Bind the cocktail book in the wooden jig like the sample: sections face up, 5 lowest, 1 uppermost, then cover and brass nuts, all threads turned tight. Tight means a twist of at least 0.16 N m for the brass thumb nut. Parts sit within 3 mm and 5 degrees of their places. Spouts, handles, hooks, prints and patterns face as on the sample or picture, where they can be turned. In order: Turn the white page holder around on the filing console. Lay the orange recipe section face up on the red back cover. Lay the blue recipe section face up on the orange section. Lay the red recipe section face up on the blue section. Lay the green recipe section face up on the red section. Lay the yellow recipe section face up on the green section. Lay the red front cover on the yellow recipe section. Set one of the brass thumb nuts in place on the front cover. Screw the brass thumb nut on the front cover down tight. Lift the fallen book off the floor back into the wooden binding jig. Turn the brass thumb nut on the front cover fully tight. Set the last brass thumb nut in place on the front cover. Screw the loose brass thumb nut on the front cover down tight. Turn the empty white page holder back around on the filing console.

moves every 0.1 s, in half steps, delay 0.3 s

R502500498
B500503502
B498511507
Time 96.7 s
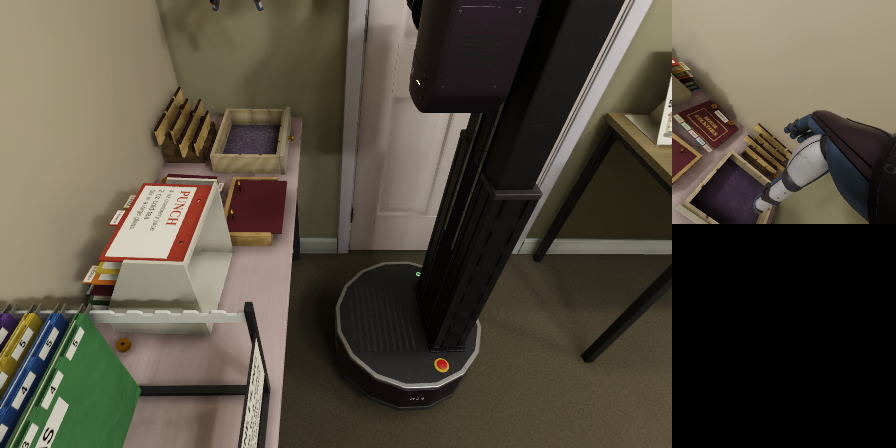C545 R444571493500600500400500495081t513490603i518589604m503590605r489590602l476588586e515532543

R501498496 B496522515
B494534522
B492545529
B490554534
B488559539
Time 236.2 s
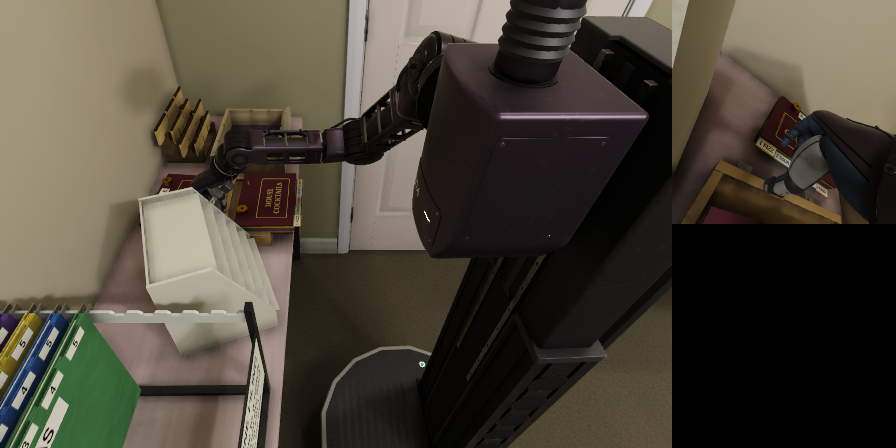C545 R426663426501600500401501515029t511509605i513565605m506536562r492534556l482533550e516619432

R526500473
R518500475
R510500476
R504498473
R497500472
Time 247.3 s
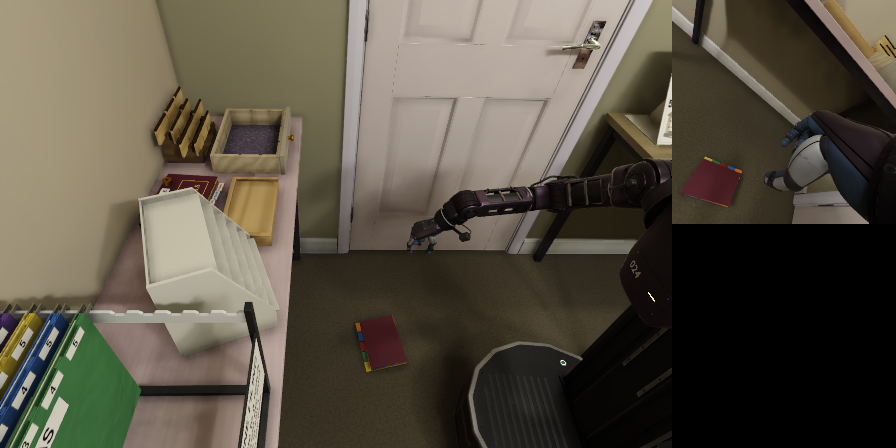C545 R566720443500600500400500502024t513514605i513565605m506536562r492534556l482533550e655669450

R500546498e500546500
R500544498e500546502
R500546498e500546502
R500544500e500548502
R500550498e500550500
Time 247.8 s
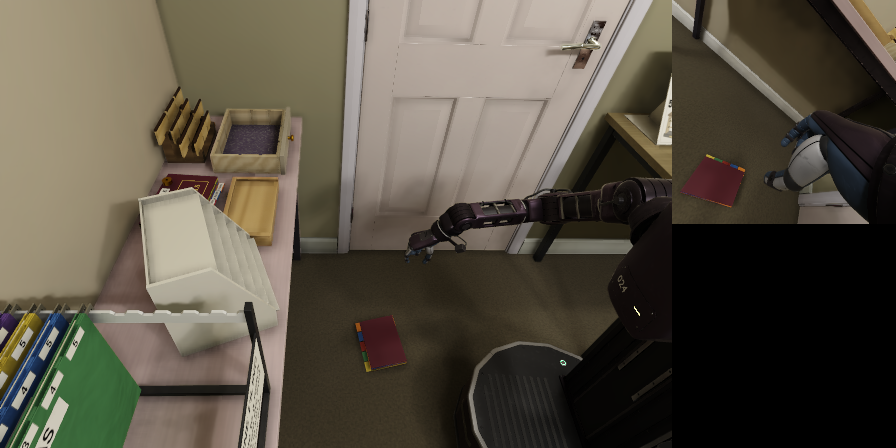C545 R566731442500600500400500502024t513514605i513565605m506536562r492534556l482533550e655681450

R500550498e500550500
R500550498e500550500
R500546500e500548500
R500546500e502548500
R500548500e502548500
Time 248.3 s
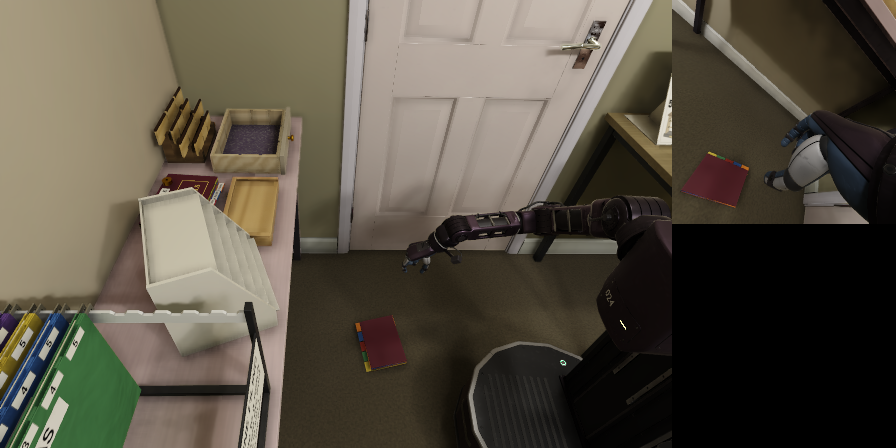C545 R566743442500600500400500502024t513514605i513565605m506536562r492534556l482533550e655692450

R500548498e500548500
R500546498e500546502
R500542498e500546502
R500536500e501544504
R500528500e501538504
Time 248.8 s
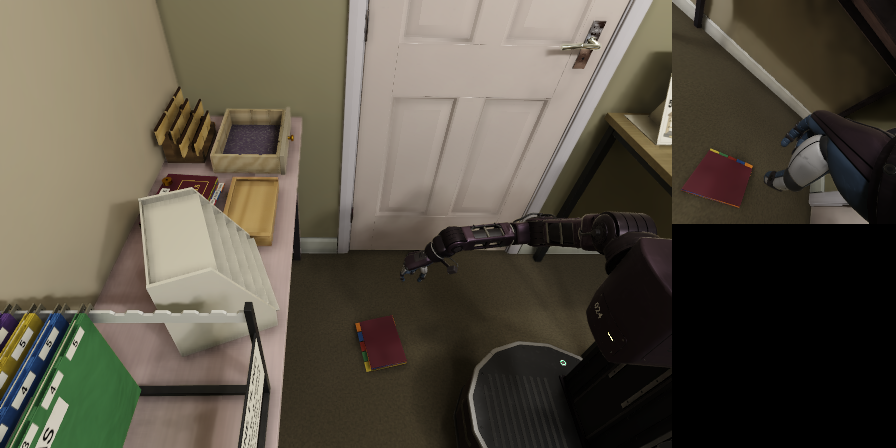C545 R566754443500600500400500502024t513514605i513565605m506536562r492534556l482533550e655704450

R502522500e500526502
R502514498e502516500
R500508498
R500504498
hold
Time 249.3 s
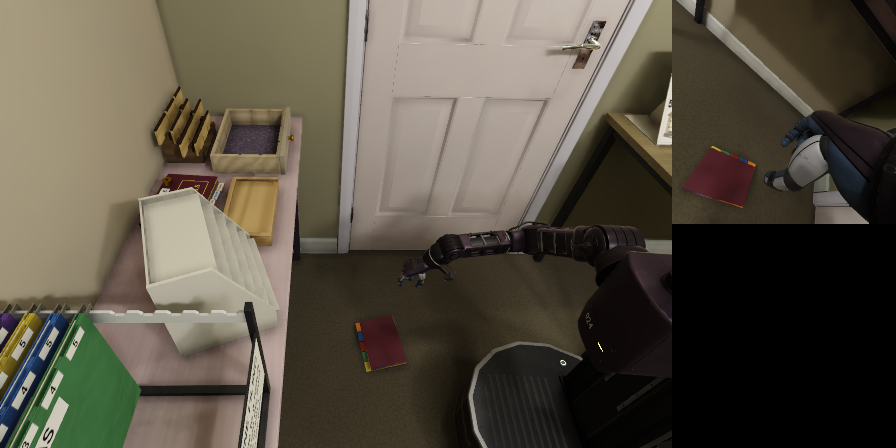C545 R566761443500600500400500502024t513514605i513565605m506536562r492534556l482533550e655713451

hold
R500502500
R500508500e500508500
R500516498e500516500
R500526498e500528502
R500536498e500536502
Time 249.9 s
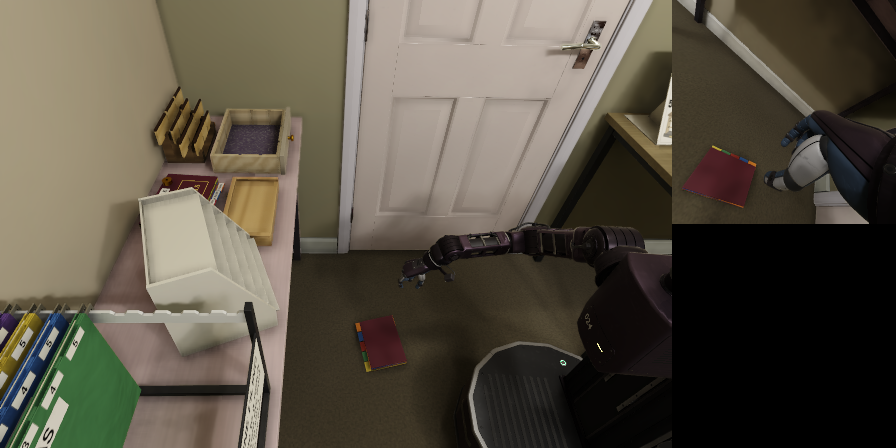C545 R566762443500600500400500502024t513514605i513565605m506536562r492534556l482533550e655714451

R500546500e500546500
R500554500e500550498
R500558500e501552496
R500556498e499550496
R500548498e500546500
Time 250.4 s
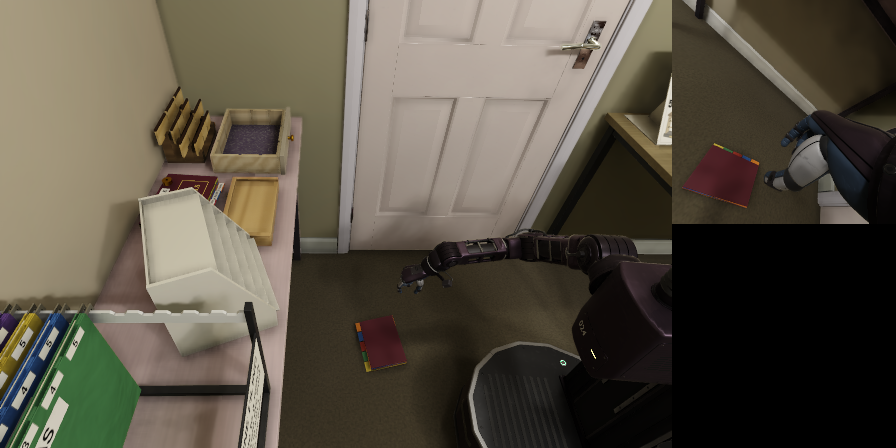C545 R566771443500600500400500502024t513514605i513565605m506536562r492534556l482533550e655721451

R500546500e500546500
R500544500e500546502
R500546500e500548500
R500548500e500548500
R500548500e500548500
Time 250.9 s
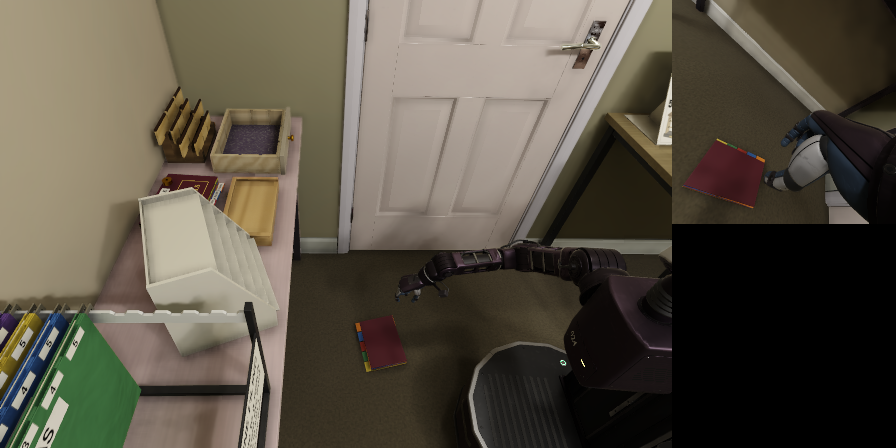C545 R566783442500600500400500502024t513514605i513565605m506536562r492534556l482533550e655733450

R500548500e500548500
R500546498e500548500
R500546498e500548500
R500546498e500548500
R500548500e502548500
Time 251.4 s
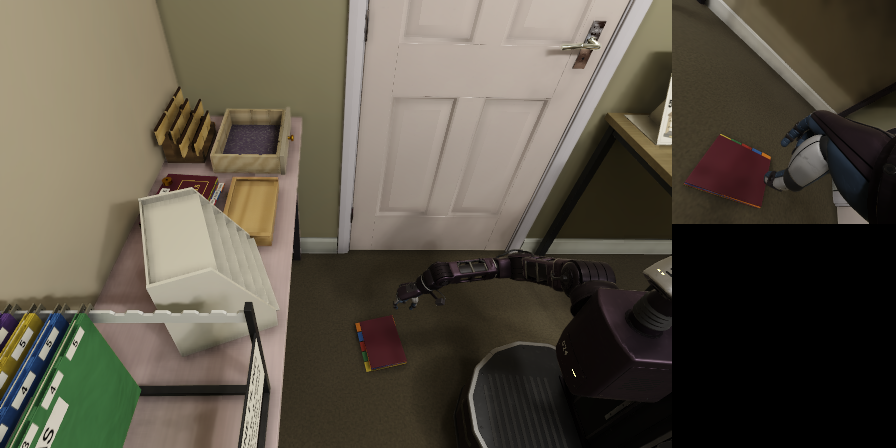C545 R566795443500600500400500502024t513514605i513565605m506536562r492534556l482533550e655744450

R500544500e502546502
R502546500e502548502
R502548500e500548500
R500550500e500548498
R500544500e500546500
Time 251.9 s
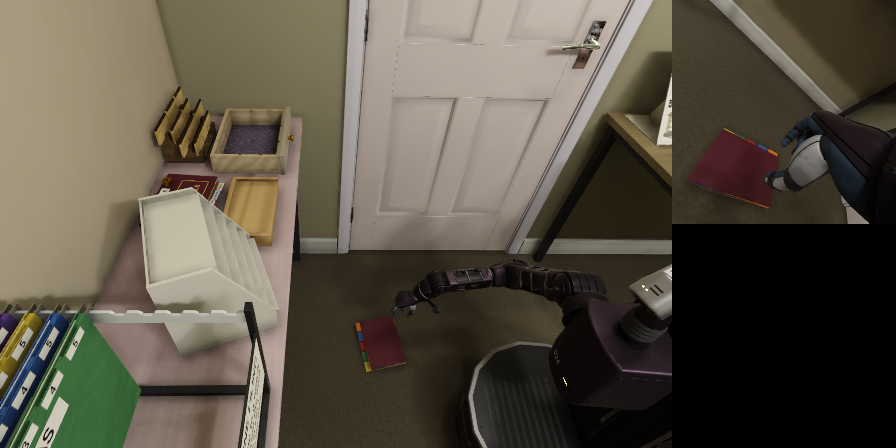C545 R566806442500600500400500502024t513514605i513565605m506536562r492534556l482533550e655756450

R500544500e500546502
R500546500e500548502
R500550498e500550500
R500548498e500550500
R500544498e500548500
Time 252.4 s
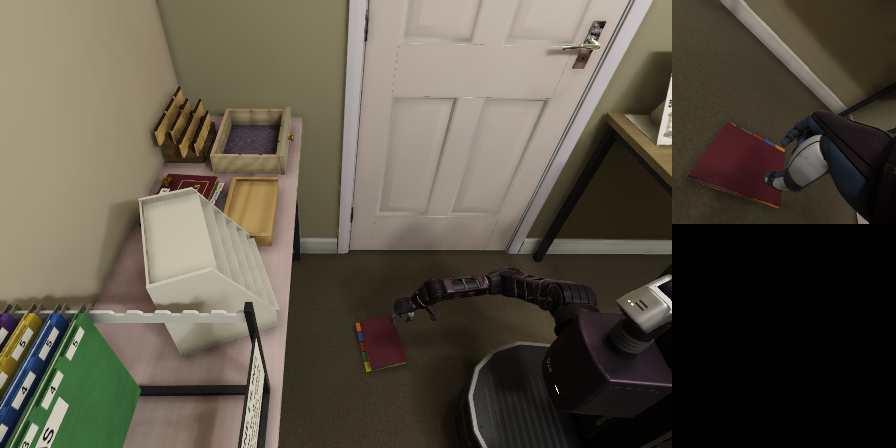C545 R566817443500600500400500502024t513514605i513565605m506536562r492534556l482533550e655767451

R500538500e500544502
R500530500e501538504
R500520500e501526504
hold
hold
